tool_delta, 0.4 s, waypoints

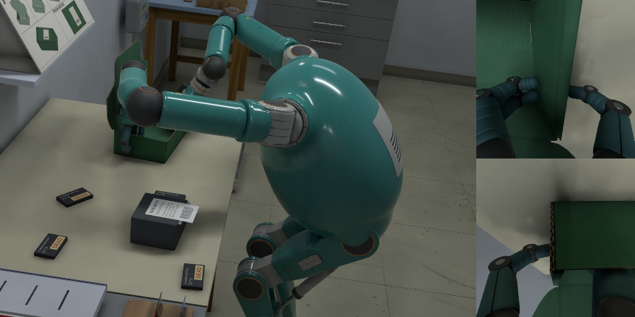R -111 946 2011, -51 85 8, -16 0 -99, 5, tips 0 -12 128, 12 10 129, -12 9 129. L -210 945 1804, 0 100 4, -21 4 -98, 38, tips 0 24 129, 12 -30 130, -12 -31 132. Base. Camera 972, 5 46 88, 99 -11 0

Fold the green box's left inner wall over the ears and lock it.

R503500504500501500495t500513492i500490495m500490495 L500492503501500500499t500500500i500501500m500500500 B500500500
